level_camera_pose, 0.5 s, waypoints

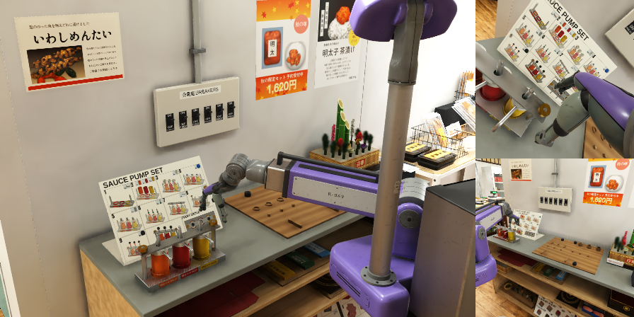R -89 756 1442, -1 100 0, -70 0 71, 93, tips 15 -9 122, 23 103 119, 6 104 123, -8 31 78, -18 32 71. Base. Camera 925, 0 36 93, 100 0 0
R478689611499600500430500571093t500500500i500500500m500500500r500500500l500500500 B500500500

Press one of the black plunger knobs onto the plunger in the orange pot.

R483688631500600500433500574060t500520500i500481503m500479500l501501500
